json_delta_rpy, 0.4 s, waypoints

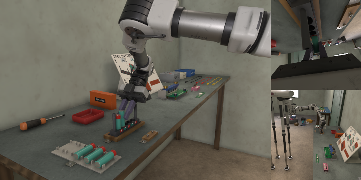R 741 -67 68, 0 71 -71, -100 0 0, 20. Base. Camera 320 520 323, 52 -83 -22, -85 -53 -1

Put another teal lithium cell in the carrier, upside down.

{"arm": {"position": {"x": 0.1, "y": -0.2, "z": -10.8}, "rotation": {"roll": 0.1, "pitch": 0.0, "yaw": 0.0}, "grip": 0.31}, "base": {"forward": 0.1, "left": 0.0, "turn_left": 0.0}}
